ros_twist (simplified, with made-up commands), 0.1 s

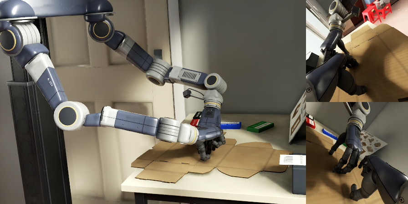R 597 106 27, 20 45 -87, 35 79 50, 35, tips 15 13 111, 16 82 112, 6 44 74, -10 40 66, -22 39 59. L 526 166 17, -9 -3 -100, -25 97 -1, 71, tips 16 -3 124, 21 -87 126, 5 -91 124, -12 -93 122, -27 -93 108. Base. Camera 1125 -1115 498, -52 83 -21, 85 51 -7

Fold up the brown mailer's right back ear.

right_twist: {linear: {x: -0.001, y: -0.048, z: 0.128}, angular: {x: -0.16, y: 0.11, z: 0.08}}
right_gripper: {position: 0.035}
right_thumb: {thumb_x: 0.000, thumb_y: 0.000, thumb_z: 0.000}
right_index: {index_x: 0.000, index_y: 0.000, index_z: 0.000}
right_middle: {middle_x: 0.000, middle_y: 0.000, middle_z: 0.000}
right_ring: {ring_x: 0.000, ring_y: 0.000, ring_z: 0.000}
right_little: {little_x: 0.000, little_y: 0.000, little_z: 0.000}
left_twist: {linear: {x: 0.000, y: 0.000, z: 0.000}, angular: {x: 0.00, y: 0.00, z: 0.00}}
left_gripper: {position: 0.069}
left_thumb: {thumb_x: 0.000, thumb_y: 0.000, thumb_z: 0.000}
left_index: {index_x: 0.000, index_y: -0.009, index_z: 0.000}
left_middle: {middle_x: 0.000, middle_y: 0.000, middle_z: 0.000}
left_ring: {ring_x: 0.000, ring_y: 0.000, ring_z: 0.000}
left_little: {little_x: 0.000, little_y: 0.000, little_z: 0.000}
cmd_vel: {linear: {x: 0.000, y: 0.000}, angular: {z: 0.00}}
